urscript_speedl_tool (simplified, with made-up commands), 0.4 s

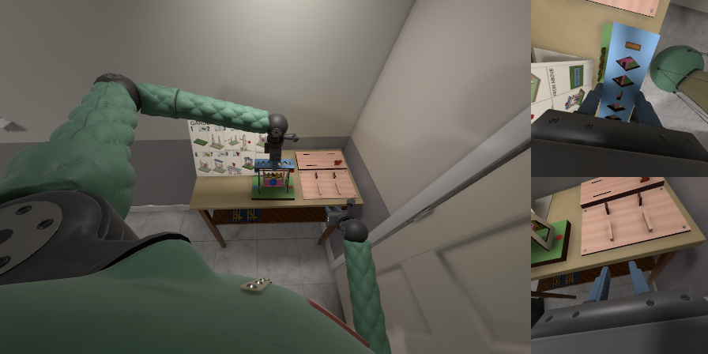R 313 754 396, -2 64 77, 100 0 3, 33. L 40 609 555, 0 100 0, -1 0 -100, 55. Base. Head 23 52. Camera 816, 0 79 61, 100 0 0

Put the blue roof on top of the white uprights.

right: speedl(in_tool([0.000, 0.000, 0.001, 0.00, 0.00, 0.00]), a=5)
right: rq_move(177)
left: speedl(in_tool([0.000, -0.001, -0.002, -0.01, 0.00, 0.01]), a=5)
left: rq_move(73)
set_base([0.000, 0.000, 0.000])
set_head([0.00, 0.00])
